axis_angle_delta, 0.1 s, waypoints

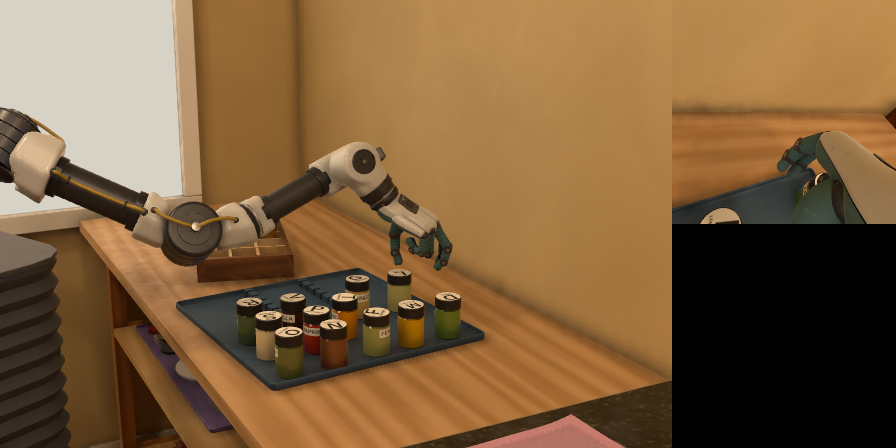R 576 -643 119, 20 9 -98, 40 -91 0, 58, tips 15 10 125, 23 84 125, 6 83 125, -10 40 66, -21 39 60. Base. Camera -818 -1530 637, 76 59 -26, 61 -79 -1

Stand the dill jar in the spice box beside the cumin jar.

position: -2.8 -5.9 -0.1; rotation: 0.11 -0.37 -0.92 3.8; gripper: 5.8; thumb: 0.0 -0.1 0.0; index: 0.1 0.1 0.0; middle: 0.0 0.1 0.0; ring: 0.0 0.1 -0.2; little: 0.1 0.0 -0.1
base: 0.0 0.0 0.0
